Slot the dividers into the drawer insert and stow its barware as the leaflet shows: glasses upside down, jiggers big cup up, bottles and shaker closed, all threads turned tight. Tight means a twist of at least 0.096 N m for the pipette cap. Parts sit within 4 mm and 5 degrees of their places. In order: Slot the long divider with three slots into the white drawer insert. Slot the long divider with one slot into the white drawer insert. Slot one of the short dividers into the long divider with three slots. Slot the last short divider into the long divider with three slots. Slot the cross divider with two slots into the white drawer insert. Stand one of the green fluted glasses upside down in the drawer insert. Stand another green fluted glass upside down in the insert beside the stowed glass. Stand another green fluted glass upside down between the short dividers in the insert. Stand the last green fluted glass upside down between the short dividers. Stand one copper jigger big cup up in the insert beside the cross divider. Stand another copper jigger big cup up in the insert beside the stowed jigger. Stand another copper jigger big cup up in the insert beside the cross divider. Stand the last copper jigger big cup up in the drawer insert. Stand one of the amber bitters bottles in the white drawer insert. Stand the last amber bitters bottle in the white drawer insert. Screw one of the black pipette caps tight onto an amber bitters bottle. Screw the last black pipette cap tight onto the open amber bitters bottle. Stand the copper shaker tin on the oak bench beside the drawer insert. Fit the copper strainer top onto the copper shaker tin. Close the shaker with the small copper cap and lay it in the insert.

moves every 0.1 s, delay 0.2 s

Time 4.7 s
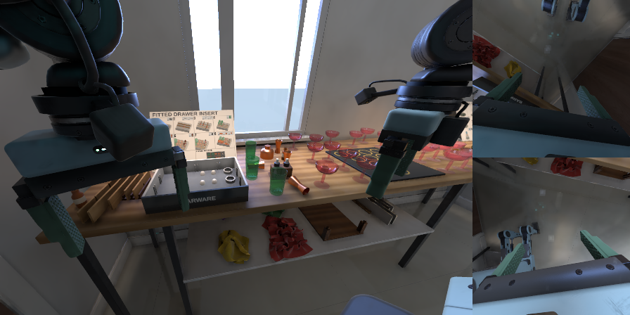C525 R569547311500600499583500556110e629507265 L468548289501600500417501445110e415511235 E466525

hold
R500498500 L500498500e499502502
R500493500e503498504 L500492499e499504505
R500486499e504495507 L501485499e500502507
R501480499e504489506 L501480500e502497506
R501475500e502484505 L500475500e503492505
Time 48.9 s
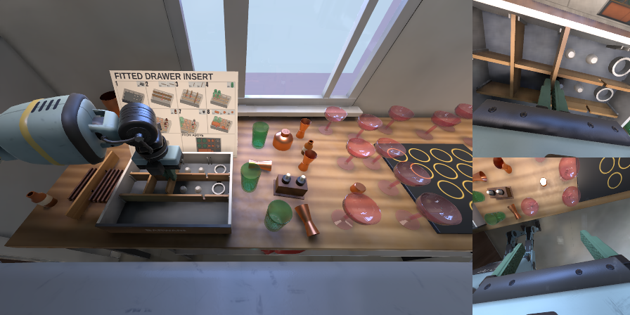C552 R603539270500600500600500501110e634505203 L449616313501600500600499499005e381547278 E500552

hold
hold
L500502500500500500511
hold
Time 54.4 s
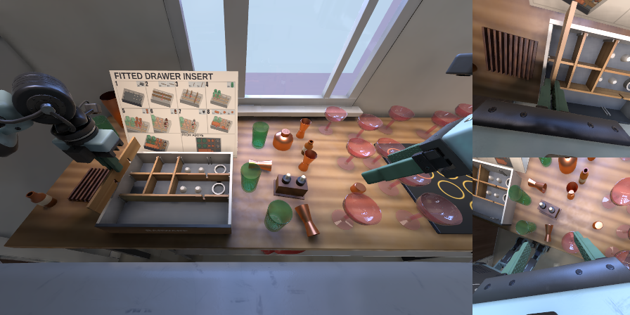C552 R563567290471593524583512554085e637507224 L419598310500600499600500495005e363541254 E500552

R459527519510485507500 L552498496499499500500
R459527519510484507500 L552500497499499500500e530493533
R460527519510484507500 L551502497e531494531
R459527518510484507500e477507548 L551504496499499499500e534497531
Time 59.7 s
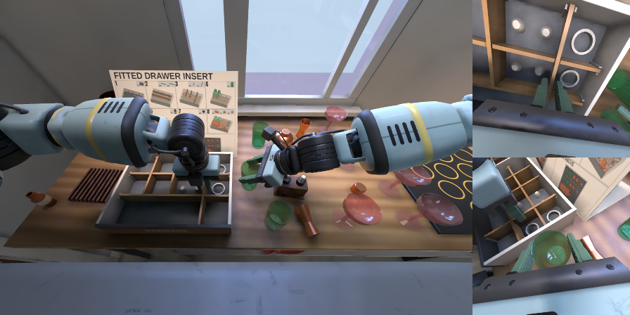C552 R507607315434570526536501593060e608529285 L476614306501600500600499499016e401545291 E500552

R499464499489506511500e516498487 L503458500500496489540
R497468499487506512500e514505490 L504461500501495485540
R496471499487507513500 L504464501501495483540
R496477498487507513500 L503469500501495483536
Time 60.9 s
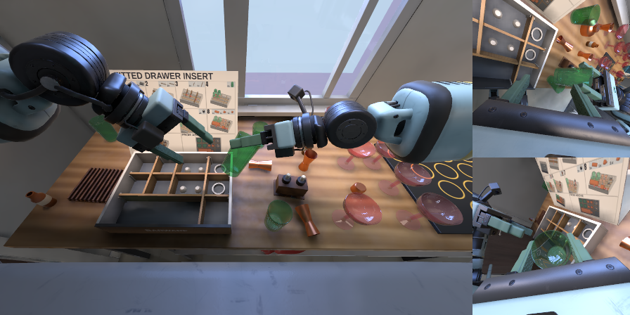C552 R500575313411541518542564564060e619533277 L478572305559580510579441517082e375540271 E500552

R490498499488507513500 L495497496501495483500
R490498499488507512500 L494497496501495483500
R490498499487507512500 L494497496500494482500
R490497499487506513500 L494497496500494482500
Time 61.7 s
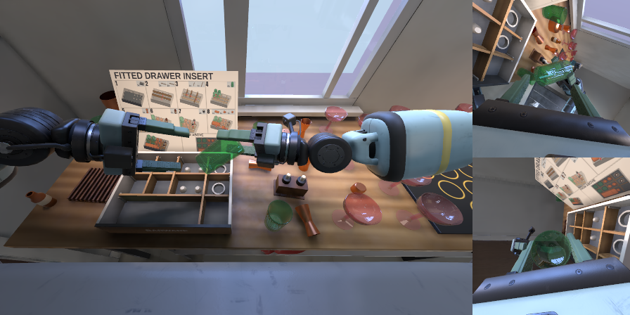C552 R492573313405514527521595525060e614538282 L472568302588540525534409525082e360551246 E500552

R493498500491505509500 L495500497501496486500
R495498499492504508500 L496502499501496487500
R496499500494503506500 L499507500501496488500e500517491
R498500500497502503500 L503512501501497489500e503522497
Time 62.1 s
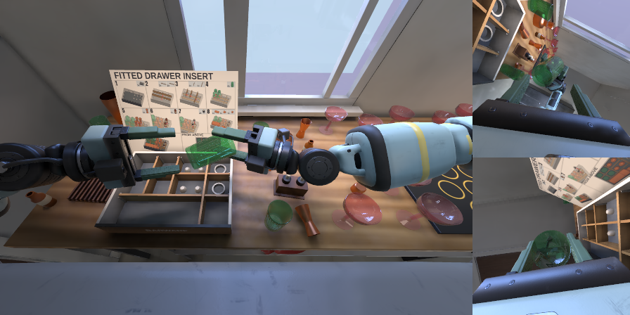C552 R488572313406503535506600507060e611543285 L470567301593518532510404526082e357555236 E500552

R499499500499501502500 L505512502501497491500
R500500499499500501500 L503508502501498494500
L501504501500499497500
R500499500
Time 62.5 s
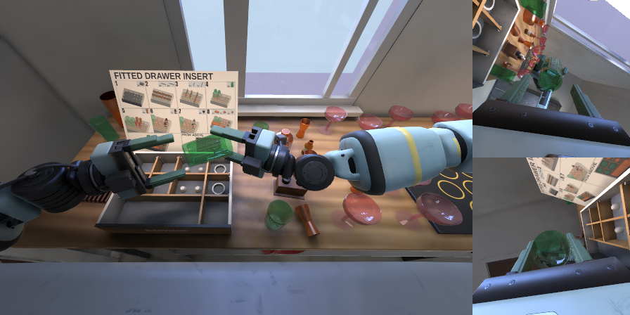C552 R487572313407500538500600500060e610545286 L470572301593502538493403525082e358564234 E500552

hold
hold
hold
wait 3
R499500499
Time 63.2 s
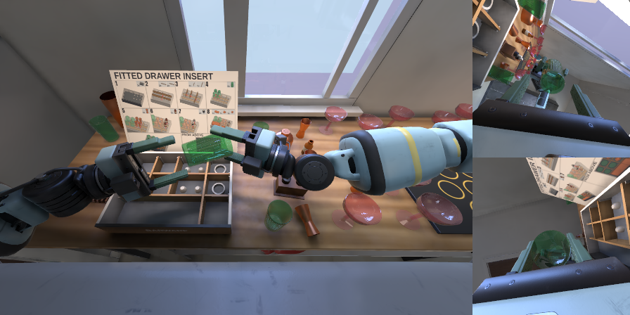C552 R487572313407500538500600500060e610545286 L470573302592500538490404525082e358567233 E500552

hold
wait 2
L503497498501499500500
L507495497501498500500
L513496502
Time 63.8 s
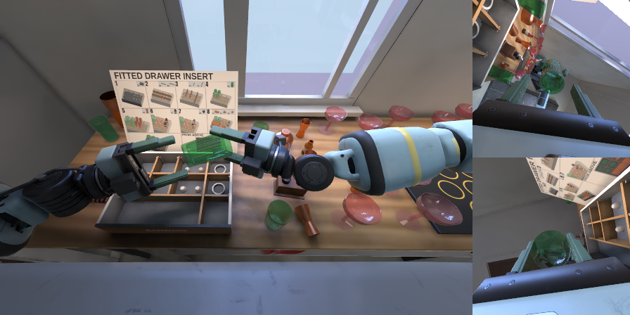C552 R487572312407500538500600500060e610545286 L470573302592500538490404525082e358567233 E500552

L518499506
L517500508
L514500507
L511500505
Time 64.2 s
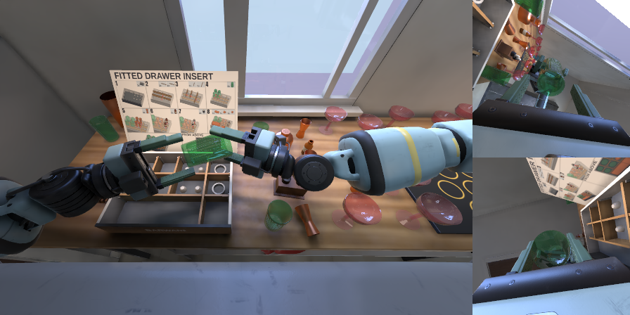C552 R487572312407500538500600500060e610545286 L476572302592500540489403524082e360568239 E500552

L508500503
L505500502
L503500501
L501500501
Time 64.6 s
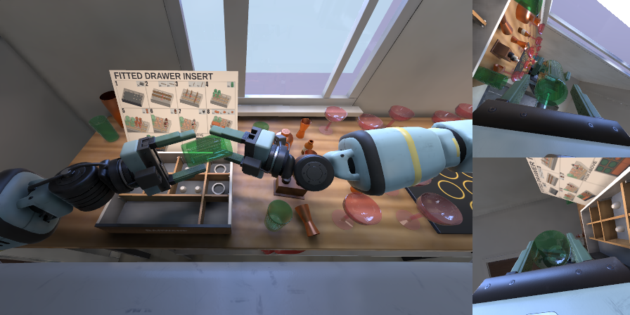C552 R487572312407500538500600500060e610545286 L481571305592500540489403524082e363569245 E500552

hold
hold
L500500499500500500460
L500500500500500500460
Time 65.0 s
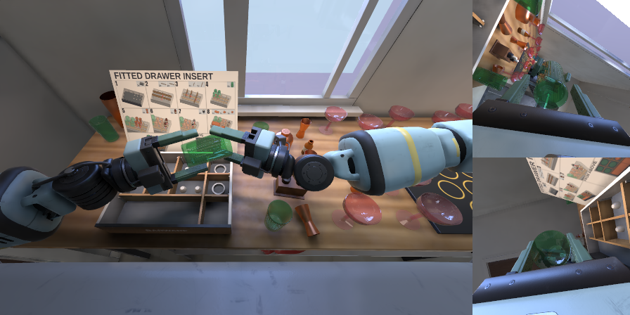C552 R487572312407500538500600500060e610545286 L481572305592500540489403524082e363569246 E500552

L500500500500500500460
L500500500500500500460
L500499500500500500460
L500499500500500500490
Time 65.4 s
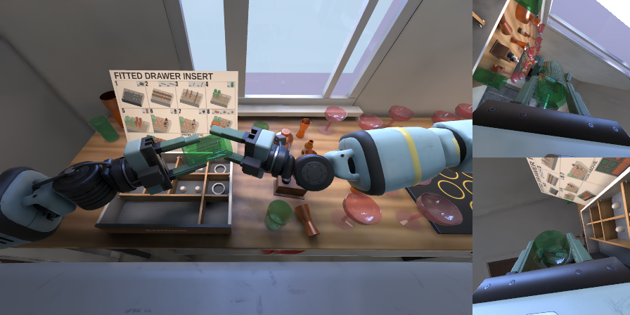C552 R487572312407500538500600500060e610545286 L481572305592500540489403524055e363569246 E500552

L500500500500500500490
L500500500500500500490
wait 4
R500500500500500500518
hold
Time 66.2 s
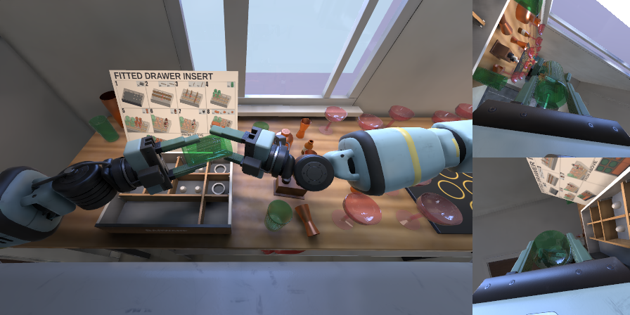C552 R487572312407500538499600500060e610545286 L481572305592500540490403524055e363569247 E500552

hold
hold
R504499498 L498501501499499501500
R511498495 L493503503496498504500
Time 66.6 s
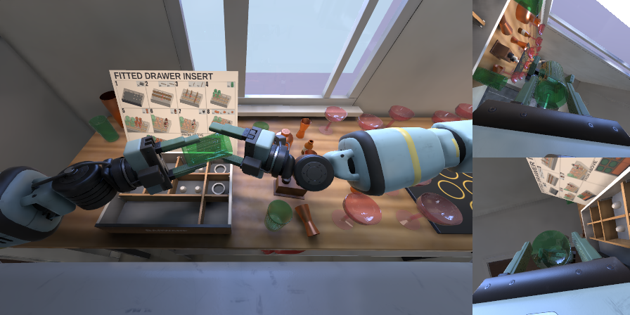C552 R487572312407500538499600500078e610545286 L481572305592500540490403524055e363569247 E500552

R515498494500500499500e512491491 L490503505494498506500
R516497493500499499506e514490489 L489503506494497507500
R515496493500498498500 L488505506494497507500
R513496494500496495500 L488506506494497507500
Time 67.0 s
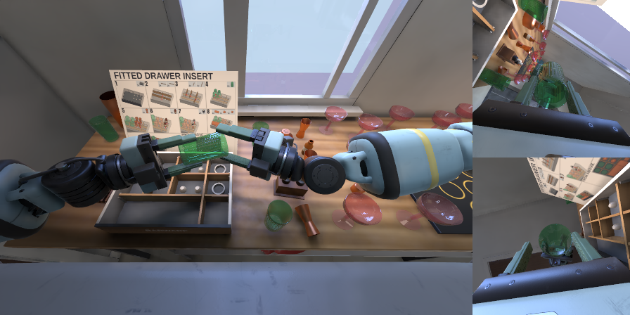C552 R492571310407500537500600500083e615543283 L478573307590510543496405530055e361558247 E500552

R512498493499495493500 L490504505494497507500
R512497493499495493500 L490503505494497507500
R512498493500495493500 L489504505494498507500
R513500492500494493500 L489504506494498507500e504471502
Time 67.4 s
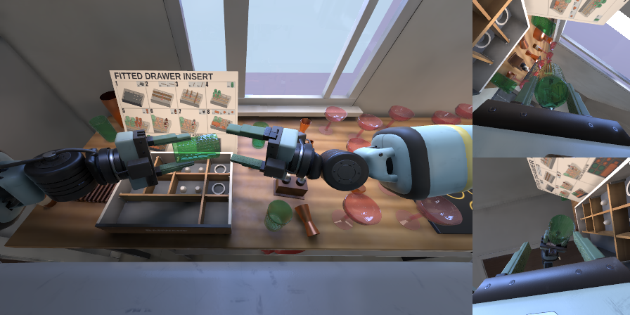C552 R497570307406508532508600499084e620540278 L473575309587522545503408538055e360547247 E500552

R514501492499494492500 L489504506494497507500
R514502492499494492500 L488505506494497508500
R510501493500495494500 L490503505495497506500
R507501496500497496500 L493501504497498504500
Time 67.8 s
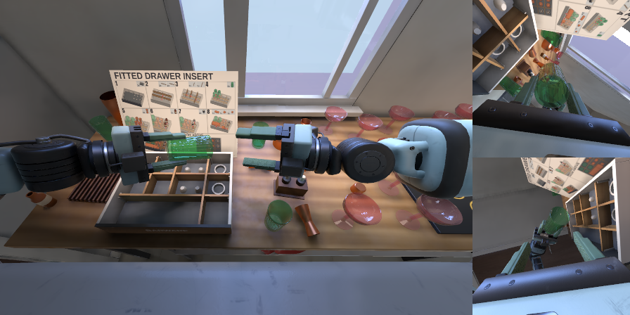C552 R504570303405520522521598500084e628539269 L468578312581537545513413548055e362530248 E500552

R506501497500498497500 L494501503498498503500e501490498
R506501497499498497500 L494501504498498503500e500498498
R505500496499497497500 L495501504498498503500e498503498
R505501496500497497500 L495501503497499503500e497502497
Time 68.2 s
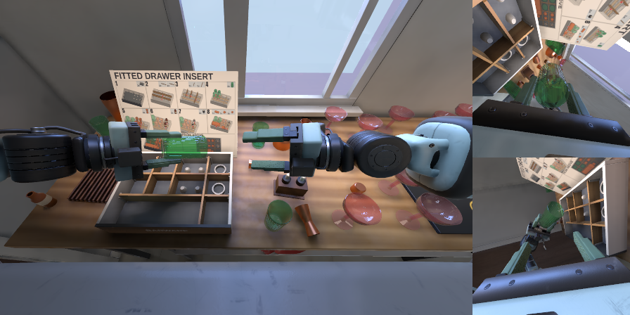C552 R507570302405525519525597501084e630541267 L465578313578543546516416552055e363525248 E500552

R506501497500498497500 L496502501497499503500
R506501497500498497500 L496502501498499502500
R506500496500497497500 L495501501498499502500e502492499
R513502493499495494500e506497491 L489503505495498506500e501496499
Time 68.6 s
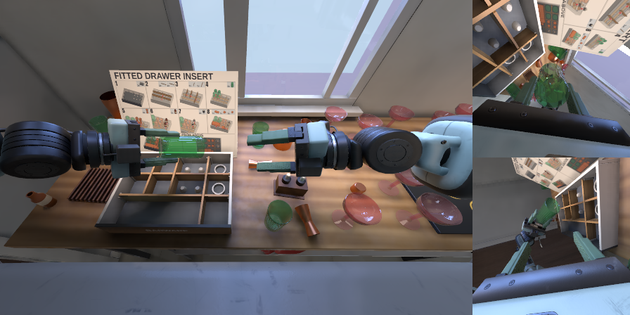C552 R510571300406530515530595501084e632543264 L463579314575549546519419556055e363525247 E500552

R522503488499491490500e509490485 L482506508491496511500e499501498
R526503485499489488500 L478508508488495513500e499503500
R528503484498488487500 L476508508488494513500e500503502
R528504484498488487500 L476507509489494513500e503501506
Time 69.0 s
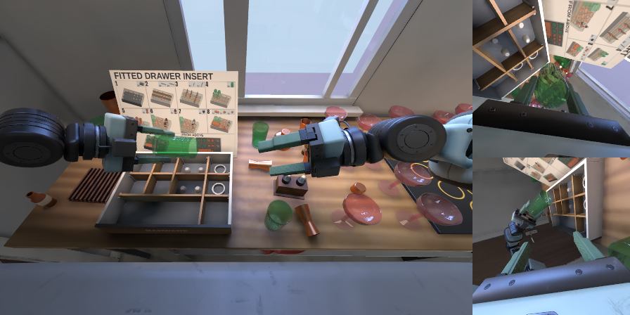C552 R518572295409542503542590505084e636541258 L456582317564564542526430567055e363525247 E500552

R527506485498488487500 L476508509488494514500e503502509
R526512486498487487500 L477507509488494514500e504504512
R524520487498487487500 L476507509489494514500e506501513
R518533490499489488500 L476507509489495514500e507502515
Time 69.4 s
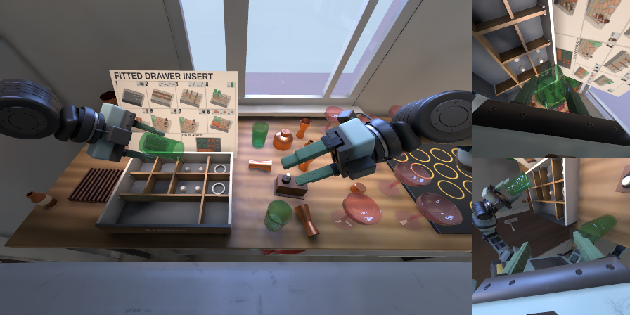C552 R530575289420559486557581512084e638539254 L445585320546583533532450580055e364526250 E500552

R510545494499491490500e493500513 L476506508488495513500e508502516
R502547496499493493500e490498518 L476507508488494513500e509499516
R496541497500494495500e488497520 L476507508489494514500e511497517
R495527497510486501500e491501514 L476506507489495514500e512499518
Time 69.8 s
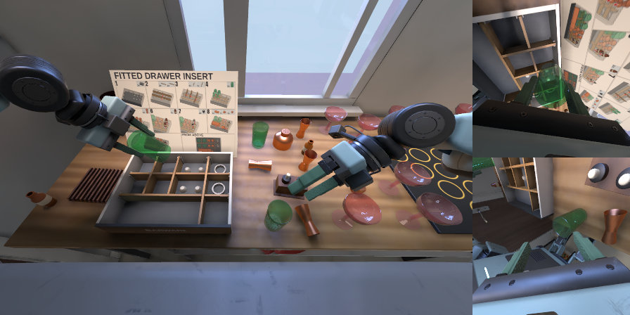C552 R535590286432568475566573518084e637540256 L436588323528594522533469589055e366526255 E500552

R498510499525472509500 L476505507488495513500
R500501500533464514500 L479508506490495511500
R500500500535462515500 L485513504493496509500
R500500500535463515500 L491512502496498506500
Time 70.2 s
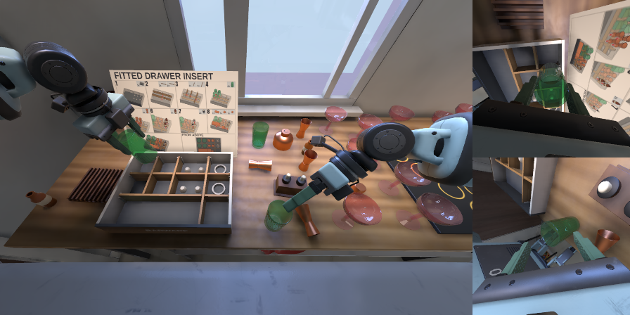C552 R534599285435571472544565562084e634542262 L424591327505600504529494596055e373525265 E500552

R500500500534464514500 L495507502498499503500
R500500500533465513500e499495501
R500500499531466513500e497485503
R500499500523474510500e497487503
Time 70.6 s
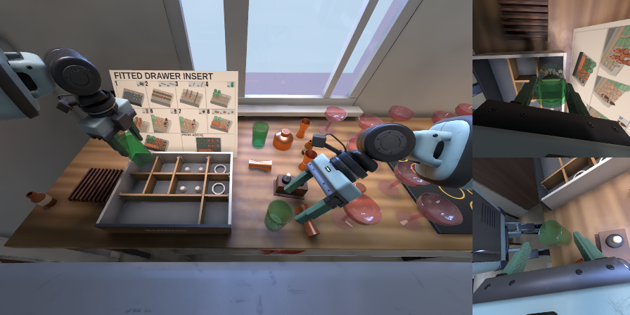C552 R534599285435571472494532595084e634544261 L421595328499600500527500596055e375526267 E500552

R500500500513486506500
R500500500506494502500e499496501
L500499500
hold
